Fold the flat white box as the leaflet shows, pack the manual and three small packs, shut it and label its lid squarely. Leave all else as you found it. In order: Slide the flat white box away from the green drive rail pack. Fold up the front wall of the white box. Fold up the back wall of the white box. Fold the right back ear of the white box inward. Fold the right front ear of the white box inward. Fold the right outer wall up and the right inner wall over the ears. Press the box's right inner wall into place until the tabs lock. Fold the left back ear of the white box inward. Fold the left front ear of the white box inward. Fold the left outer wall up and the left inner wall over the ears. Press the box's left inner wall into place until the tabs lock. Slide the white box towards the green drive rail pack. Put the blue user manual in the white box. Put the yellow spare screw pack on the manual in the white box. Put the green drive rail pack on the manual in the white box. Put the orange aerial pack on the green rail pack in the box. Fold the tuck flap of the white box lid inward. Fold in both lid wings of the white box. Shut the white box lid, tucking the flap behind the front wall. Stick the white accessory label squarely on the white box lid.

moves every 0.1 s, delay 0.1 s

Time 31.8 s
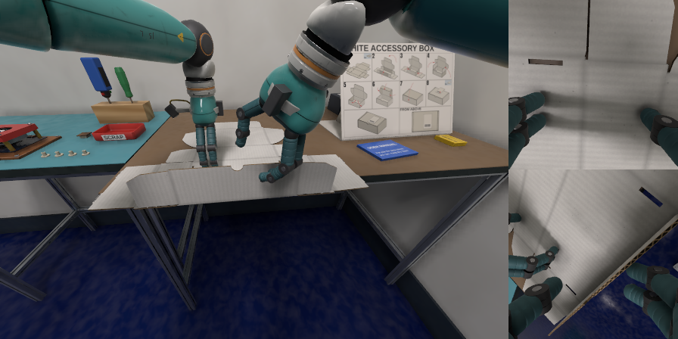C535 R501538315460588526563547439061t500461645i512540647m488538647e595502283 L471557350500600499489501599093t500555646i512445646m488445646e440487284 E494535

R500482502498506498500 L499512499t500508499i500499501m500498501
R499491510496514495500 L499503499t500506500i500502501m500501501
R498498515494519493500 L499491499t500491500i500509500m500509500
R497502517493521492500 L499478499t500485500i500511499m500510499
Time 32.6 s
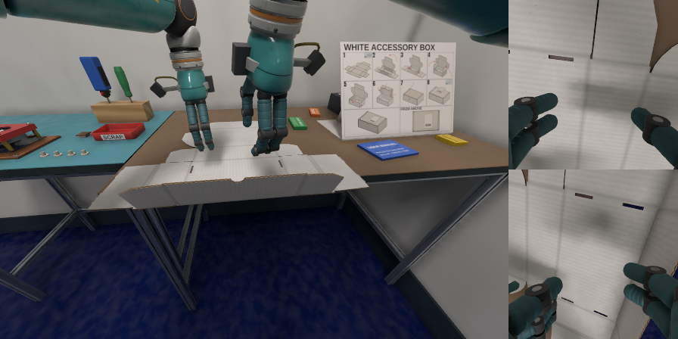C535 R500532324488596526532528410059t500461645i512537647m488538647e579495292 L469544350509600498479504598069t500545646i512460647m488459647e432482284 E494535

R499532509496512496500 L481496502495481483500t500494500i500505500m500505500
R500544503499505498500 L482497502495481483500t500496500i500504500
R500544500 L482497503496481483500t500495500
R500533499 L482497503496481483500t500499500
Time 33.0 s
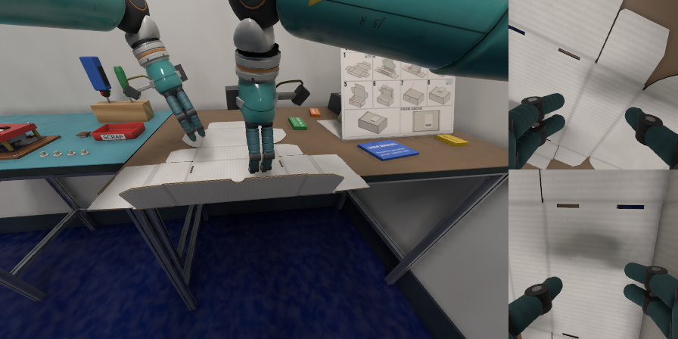C535 R500547327498597522520523405060t500461645i512538647m488538647e572498291 L461541351535594498455519587058t500540646i512465647m488465647e421484282 E494535

R500521500 L481497502495481483500t500485497i500511498m500511498
R500513500 L482497501495481483500t500499500i500501500m500501500
R500510499 L482497501496481483500t500490498i500507499m500506499
R500509499 L482497502496481483500t500505501i500495501m500495501
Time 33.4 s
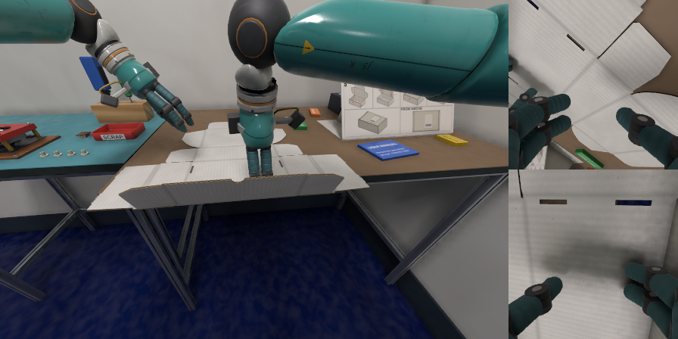C535 R500554327497597523520523405060t500461645i512538647m488538647e572503289 L454538353557582506439538570045t500532645i512470646m488470646e410489276 E494535

R500508499 L482497502496481483500
R500510500 L482497502495481483500t500505501
R500509500m500501500 L483497502495481482500
L483497502496481482500
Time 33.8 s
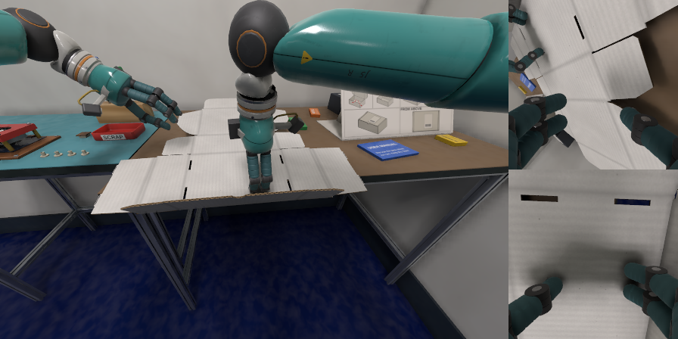C535 R500556327497597523520523405059t500461645i512538646m488537646e572504289 L446535354573565520434559547052t500535645i512466647m488467647e400495268 E494535

L483497502496481483500
L483496502496481483500
Rm500502501 L483496502496481483500
L484497502496481483500
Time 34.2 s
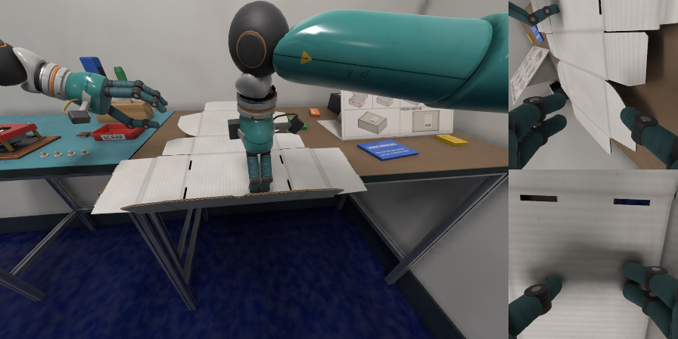C535 R500556327497597522520522405059t500461645i512537646m488537646e572504289 L439533355579547540442577525052t500535645i512466647m488466647e393503258 E494535

L486503502496482484500
Rm500503501 L489513502497484486500
Ri500501501 L495522502498489490500
L501529502499495495500
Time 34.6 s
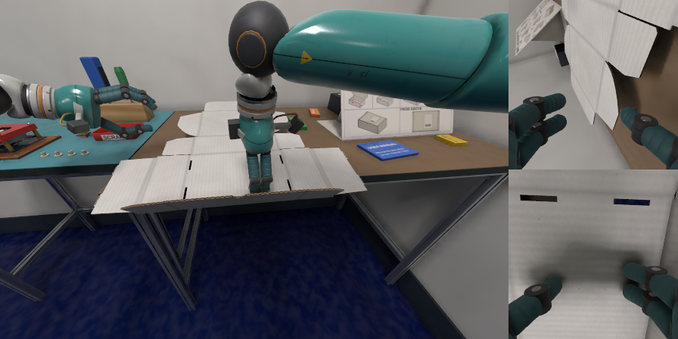C535 R500556327497597522520522405059t500461645i512537646m488537646e572504289 L434536356575532557456590507052t500535645i512466647m488466647e389511249 E494535

L504530502
Rt500501501m500504501 L505527502
L503518501500500500500
Ri500501501
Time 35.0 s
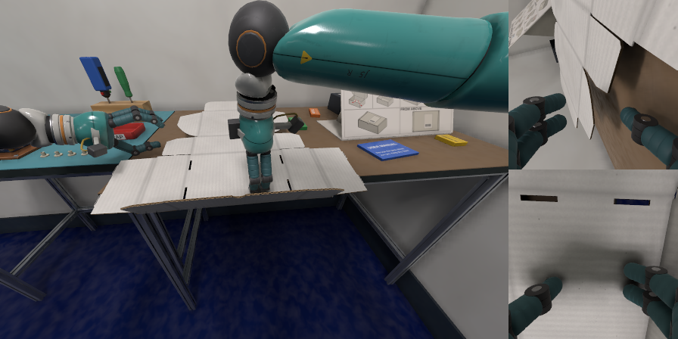C535 R500556327497597522520522405059t500461646i512537646m488537646e572504289 L435547356575530559459591506052t500535645i512466647m488466647e394517248 E494535

L500502500
hold
Ri500501501m500504501 L500501501
hold
L503501501
Rt500500499m500505501 L512501502
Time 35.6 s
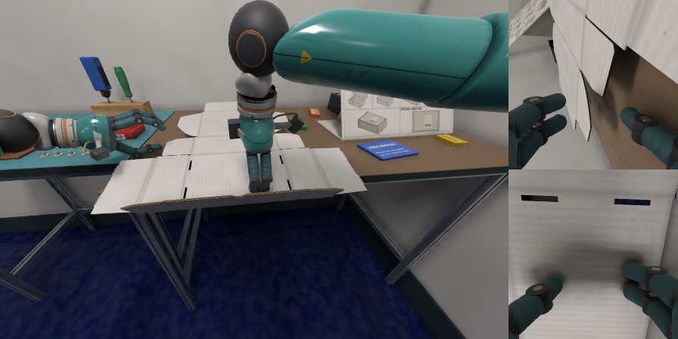C535 R500556327497597522520523405059t500461646i512538646m488537646e572504289 L435548356575530559459591505052t500535645i512466647m488466647e395518248 E494535

L522501503
L529501505
L532501505
L533501504e511507504
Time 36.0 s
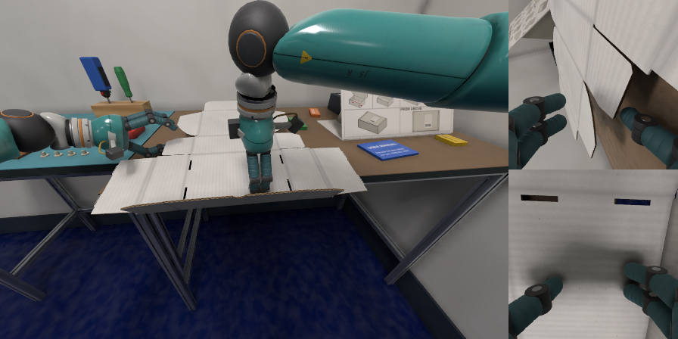C535 R500556327497597522520523405059t500461645i512538646m488537646e572504289 L444548357575530559459591506052t500535645i512466647m488466647e397519249 E494535

L533501504
L532501505
Ri500501502 L530500504501500501500
Rt500500501 L525497500506505503500
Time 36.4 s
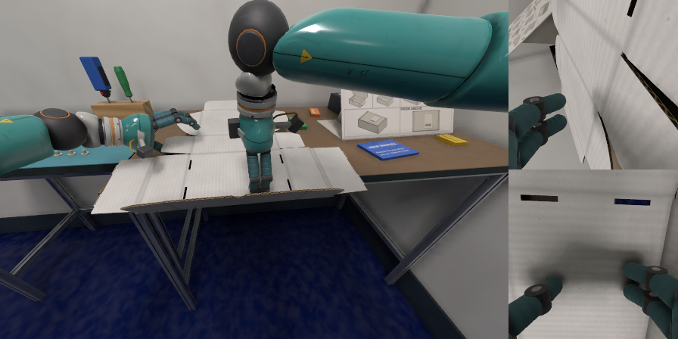C535 R500556327497597522520523405059t500461645i512538646m488537646e572504289 L458548359575530559459591505053t500536645i512466647m488466647e402521251 E494535

R500507500499500500500 L515495498512509506500
R500509501497500500500m500504501 L507494497515511508500
R500510502494500500500i500502501 L503495496515513509500
R500512502492500499500m500501500 L503497496516513509500
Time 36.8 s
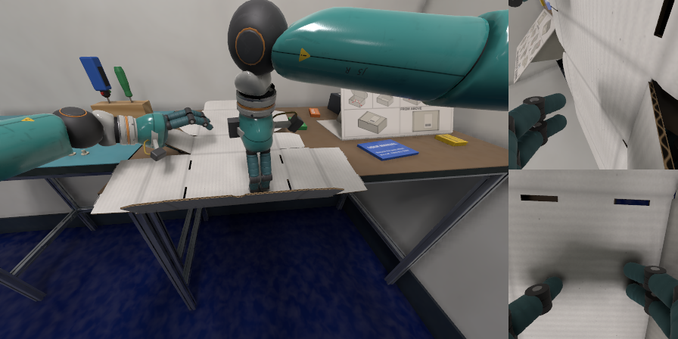C535 R500556328498598521520521404061t500461646i512538647m488540647e571503290 L465547358579528555453585524054t500537645i512466647m488466647e405522253 E494535

R500514502491500499500 L503499497516513509500
R501516502491499499500t500499501i500501500m500499500 L502500496516513509500t500496500
R501517502491499499500m500498500 L502499496516513509500t500494500
R501519501490499499500t500498501m500497499 L502499496516513510500t500493500
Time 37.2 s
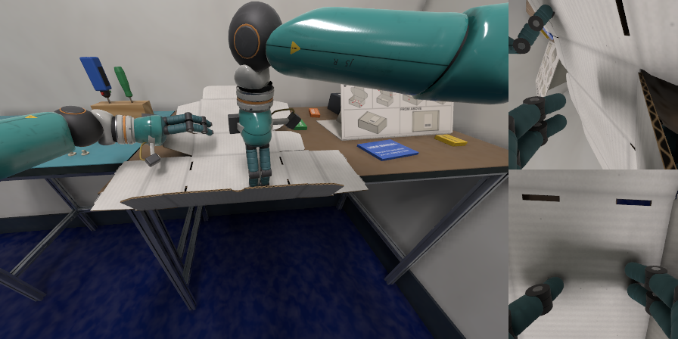C535 R500556329499599510520510403061t500463645i512539647m488542647e567502291 L466547355586527544451567556057t500540646i512466647m488466647e408521256 E494535

R501520501491499499500t500497501m500495499 L502499496516513510500t500492500
R501519500493499499500i500499500 L502499496516513510500
Rt500496502m500494500 L503499495516514510500t500492499
Ri500498501 L502500495516514510500
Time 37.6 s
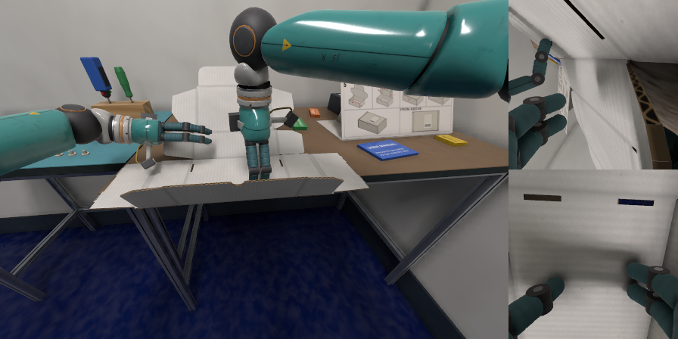C535 R500557330499600502520502402060t500463645i512540646m488541646e565501292 L466548352589530535455547576055t500538646i512466647m488466647e409519258 E494535

Rt500495502i500498501m500494500 L501502494516513510500t500493499
Ri500497501 L501502493516513510500
Rm500494500 L501502493516513510500
Rm500494501 L500503493516514510500
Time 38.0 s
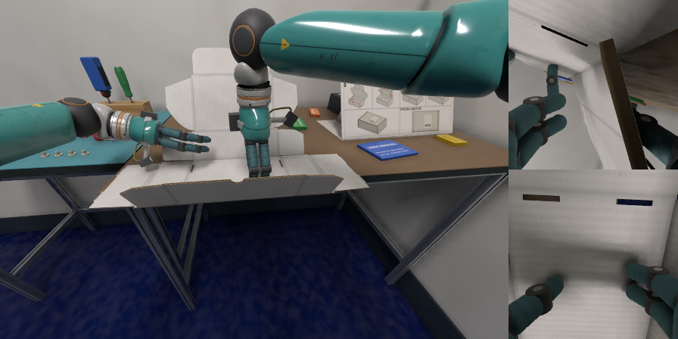C535 R500557329499600501520501402060t500462645i512539646m488539646e564501292 L467548349590535525467521592052t500534645i512466647m488466647e409516261 E494535

Rt500496501m500494501 L500503493516514510500t500496500
Rt500496501m500494501 L500504493516513510500
Ri500498502 L500505492515513509500t500496500
Rm500493501 L500507492513512508500
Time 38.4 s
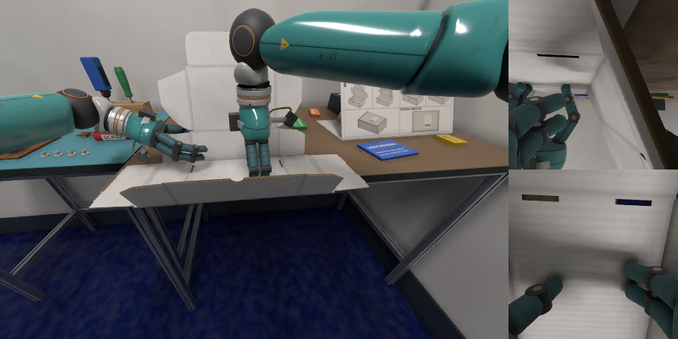C535 R500557329500600500520500402060t500461646i512538646m488539646e564501292 L466549345589544516488490599052t500535646i512466647m488466647e408514262 E494535

Rt500496501 L500509491512510508500
L500511492509508506500t500495499
L499512493506506504500
L499512496502503503500
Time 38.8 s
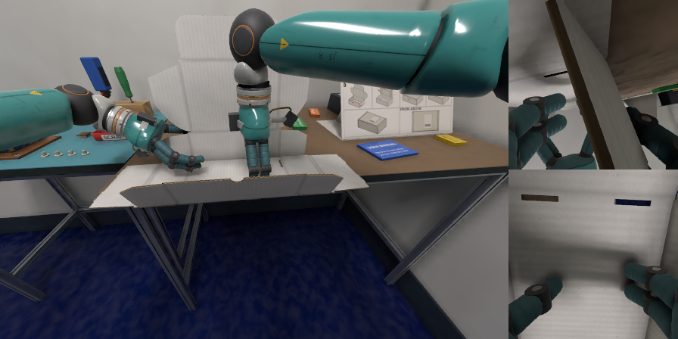C535 R500557329500600500520500402060t500461646i512537646m488538646e564501292 L466552342586549512503473596054t500537646i512466647m488466647e407514261 E494535

L499512498t500493499
Rm500493501 L500512499
Ri500499502 L499514499t500492499
hold
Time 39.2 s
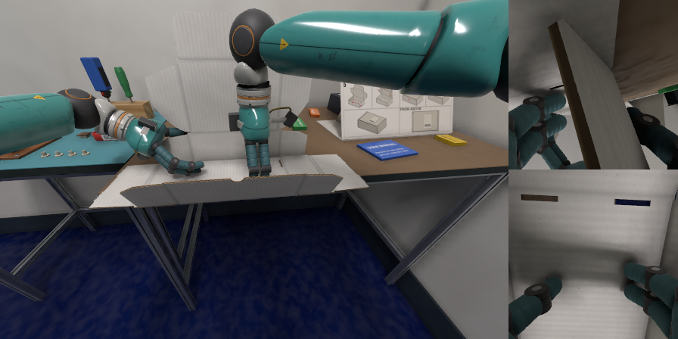C535 R500557329500600500520500402060t500461646i512537646m488538646e564501292 L466554341586550511504471596055t500538646i512466646m488466647e408515262 E494535

Rm500494501 Lt500491499
Rt500498500 L499513500t500491498
Ri500501502 Lt500490498
R500516501t500496500i500503502m500497501 Li500498502
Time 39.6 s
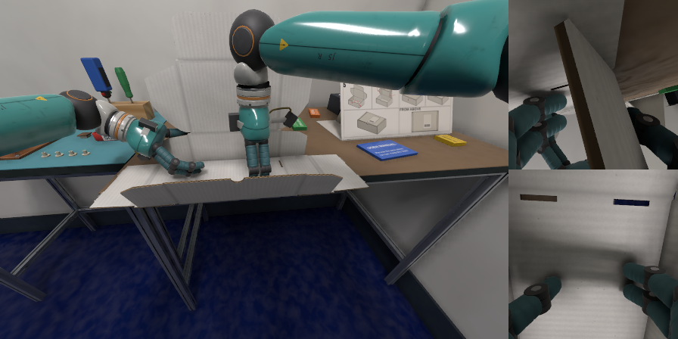C535 R500557329500600499520499402060t500460646i512536647m488537647e564501292 L466554341586550511504472596054t500537646i512467646m488466647e408515262 E494535

R500508501i500504501m500498501
R500498502t500503500i500495500m500493500
R500487502t500504500i500495500 Lt500491499i500498502
R501474502 Lt500491499
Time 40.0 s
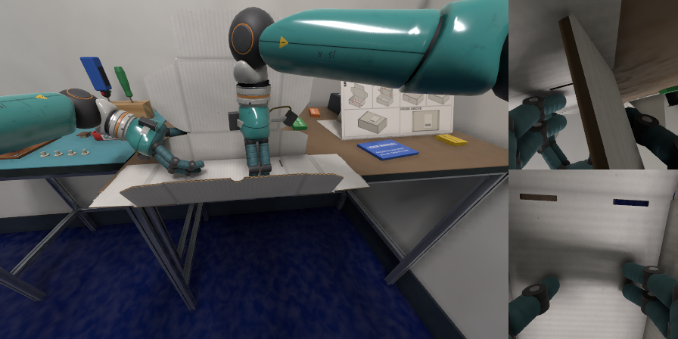C535 R500555329500600499521499402058t500459646i512535647m488534647e565499292 L467553341586550510505473596053t500536645i512466646m488466647e408514262 E494535

R503464502t500505500i500494500m500494500
R508460502t500505500i500494500m500495500
R519461502t500505500i500494500m500495500e519475506
R531468504t500505500i500494500m500494500e529475504
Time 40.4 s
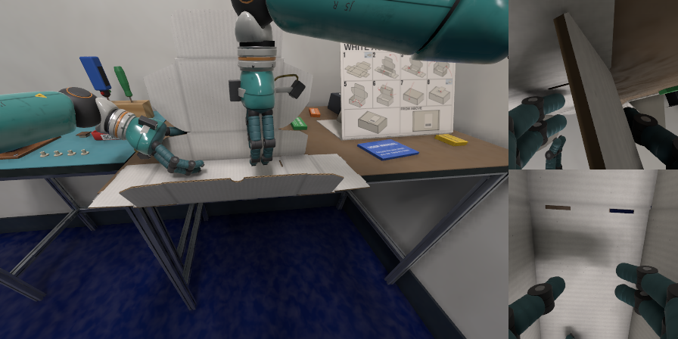C535 R502541329500600500521500402047t500465646i512529647m488528647e567494294 L466553341586550510505473596052t500535645i512465646m488466647e408514262 E494535

R545485505t500505500i500494500m500494500
R554500506t500505500i500494500m500495500
R558506506t500506500i500494500m500494500
R558506508t500506500i500494500m500494500 Lt500493499i500500502
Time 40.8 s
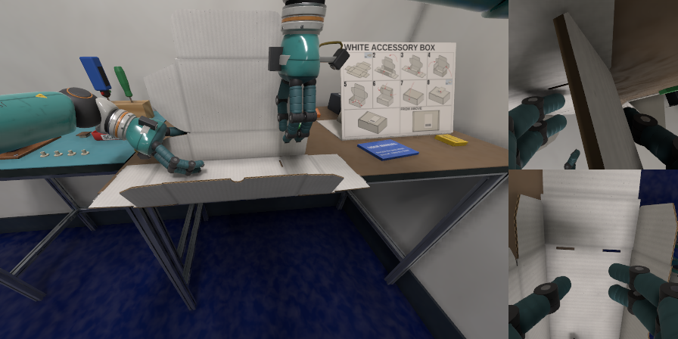C535 R520533331500600500521500402035t500470646i512522647m488522647e583487293 L466553341586550510505473596052t500535645i512465646m488466647e408514262 E494535

R554508515t500506500i500494500m500494500
R546510525500499500500t500506500i500494500m500494500
R531513538502496501500t500506500i500494500m500494500
R517515545504491503500t500506500i500494500m500494500 Li500500501
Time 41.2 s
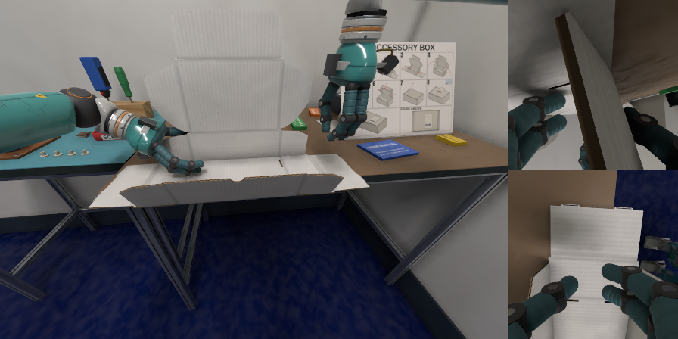C535 R544535338499600500521501402021t500477646i512515647m488515647e598486287 L466553341586550510505473596052t500535646i512465647m488466647e408514262 E494535

R507513535508485505500t500506500i500494500m500494500
R501510522511480507500t500506500i500494500m500494500
R499509513512478508500t500506500i500494500m500494500 Lt500493499
R498509510512478508500t500506500
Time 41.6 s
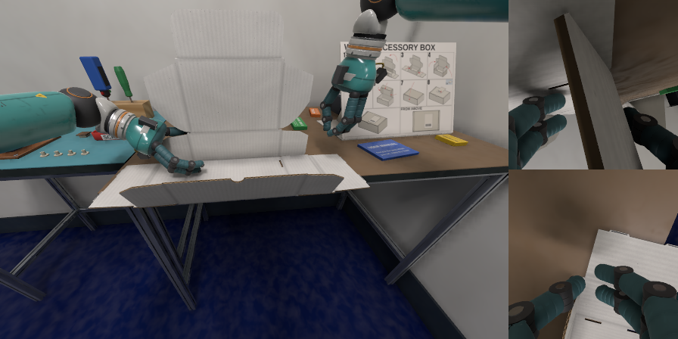C535 R548540352490599510541513410007t500485646i512509647m488508647e598487287 L466553341586550510505473596052t500535646i512465647m488466647e408514262 E494535

R498508510512478508500t500506499i500497499
R497508510512478509500t500506499
R498509509511478509500t500501499i500498499m500499499
R499509509511478508500t500512494i500489495m500489495
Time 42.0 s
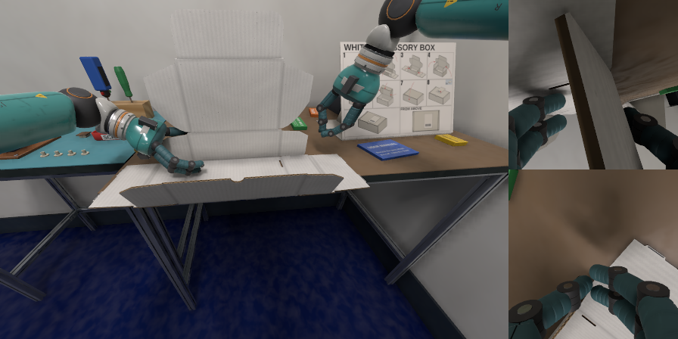C535 R547543357472594522565535432000t500492645i512504647m488504647e604491282 L466553341586550510505473596052t500535646i512465647m488466647e408514262 E494535

R499509510512478508500t500523486i500480489m500480489 Lt500494499
R498509510512478509500t500529480i500476485m500476485
R498509510511478509500t500522486i500482489m500482489
R498509510511478508500t500514492i500489494m500489494 Li500500501
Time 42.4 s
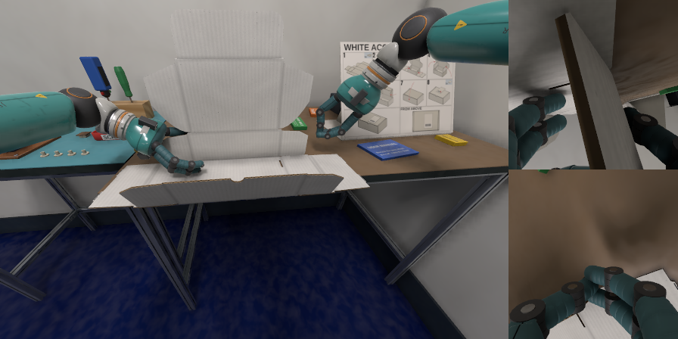C535 R546546361453584525576553464000t500497642i512499644m488499645e606496279 L466553341586550510505473596052t500535646i512466647m488466647e408514262 E494535

R497509510512477508500t500506496i500495497m500495497
R498510510512477508500t500500499i500499500m500499500
R498510511512478508500t500494502i500504502m500504502
R495509510511479508500t500494502
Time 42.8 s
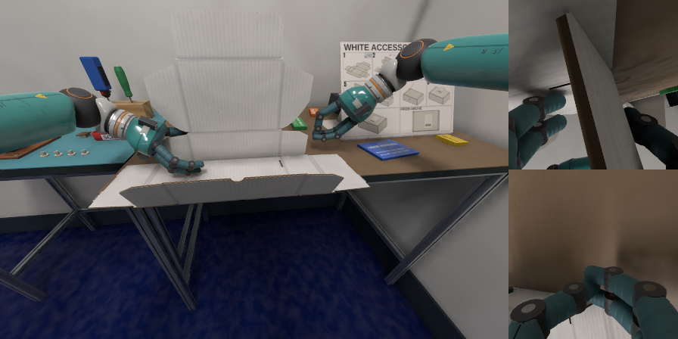C535 R544549365435573520575566500000t500497642i512500644m488500645e599501281 L466553341586550510505473596053t500535646i512466647m488466647e408514262 E494535

R486507506508484506500i500504501m500504501
R477507503505490504500t500496501
R472506501503495501500i500503501
R470505500
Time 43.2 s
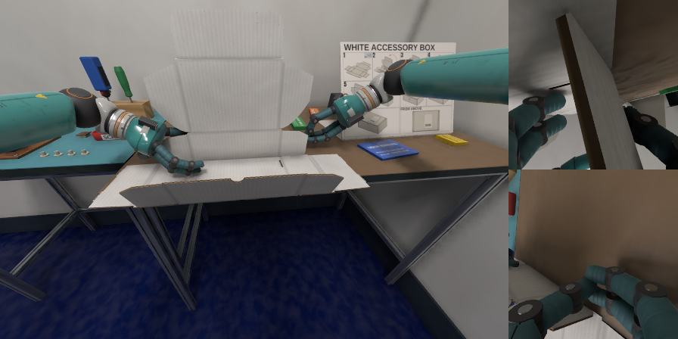C535 R537552368424564511564572527000t500494642i512502645m488502645e584501288 L466553341586550510505473596053t500535646i512466647m488466647e408514262 E494535

R472504499
R477504499t500506498i500495498m500495498
R488502500t500518490i500485492m500485492
Rt500528482i500477486m500477486
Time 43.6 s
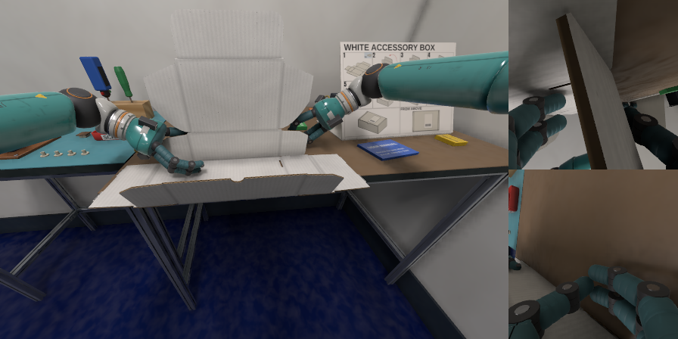C535 R526553367424564511564571528000t500492643i512503646m488503646e582502288 L466553341586550510505473596053t500535646i512466647m488466647e408514262 E494535

Rt500523485i500481488m500481488
Rt500514491i500487493m500487493
Rt500507496i500493497m500493497
Rt500501499i500498499m500498499
R500501500t500495501i500503501m500503501
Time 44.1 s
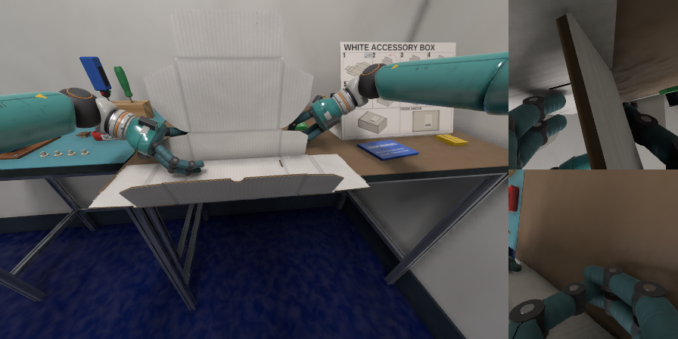C535 R526553367424564511565571528000t500498641i512499644m488500644e581502288 L466553341586550510505473596053t500535646i512466646m488466647e408514262 E494535

Rt500493502i500505502m500505502
hold
R500500501
Lt500494499
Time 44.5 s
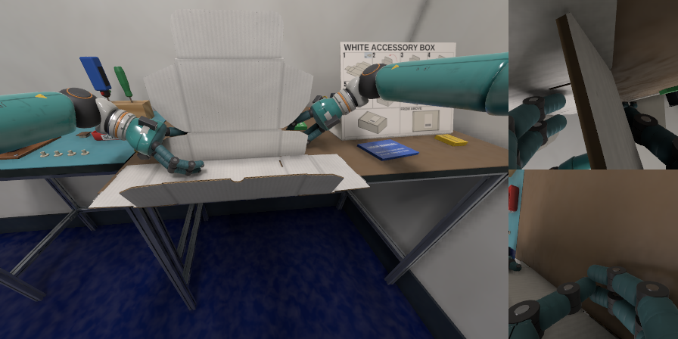C535 R526553367424564512565571528000t500493642i512504646m488504646e582503288 L466553341586550510505473596053t500535646i512466646m488466647e408514262 E494535

Rt500505498i500495498m500495498
R504501496t500496502i500502501m500502501
R510500489t500497503i500502501m500502501
R514499482501502499500t500497503
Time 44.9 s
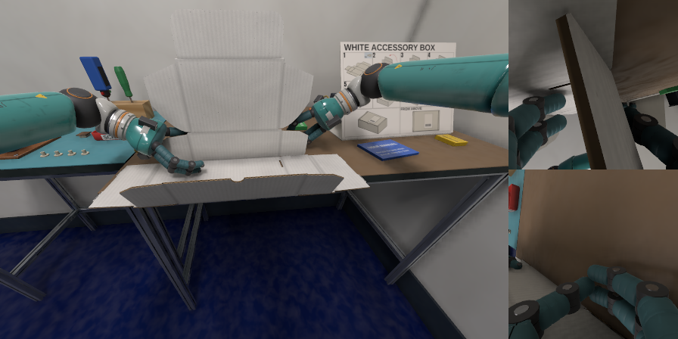C535 R527553365424564511565571528000t500491643i512504646m488504646e584503287 L466553341586550510505473596053t500535646i512466646m488466647e408514262 E494535

R514498478503503496500t500500501e539513474
R510499474505504493500t500503500m500499500
R504499472507505490500t500503500i500499500m500499500
R496499471508505488500t500503500 Lt500495499i500499501
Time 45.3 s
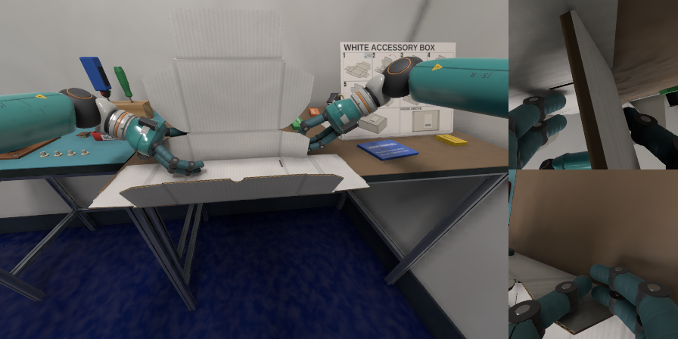C535 R532552355431570519572564528000t500491645i512505647m488505647e600508277 L466553341586550510505473596051t500534645i512466646m488466647e408514262 E494535

R489499472509505488500t500502500m500499499
R483499475509506488500t500512494i500488495m500489495
R478499478509506488500t500523486i500479489m500480489 Lt500497499
R474499484509506488500t500528480i500475484m500475485
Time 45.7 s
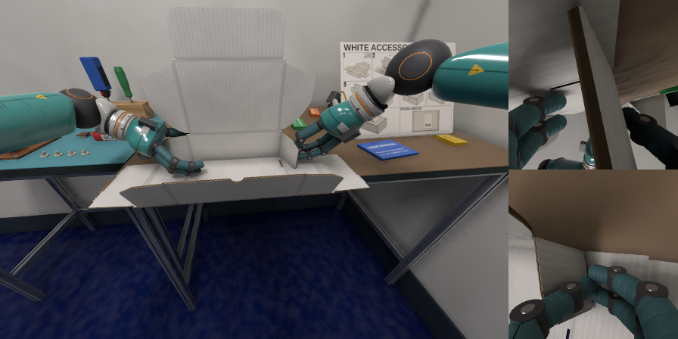C535 R526552342450578537586542528000t500496643i512501646m488501645e610506270 L466553341586550510505473596051t500534645i512466646m488466647e408514262 E494535

R471499490509506488500t500521486i500482489m500482489 Li500498502
R470499497508506489500t500513492i500489493m500489493 Lt500497500
R470500504507505491500t500505496i500495497m500495497
R473500509504503494500t500499500i500499500m500499500
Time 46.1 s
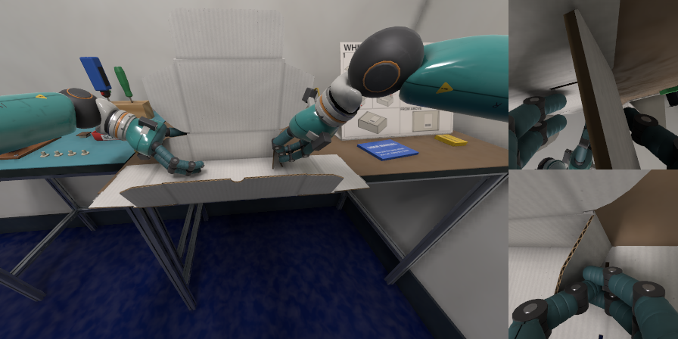C535 R515551339465580549593526526000t500500641i512500644m488499644e603509274 L466553341586550510505473596052t500535645i512466646m488466647e408514262 E494535

R478501511502501497500t500493502i500503502m500502502 Li500497502
R486501509i500503502m500504502
Ri500503501
R499501502
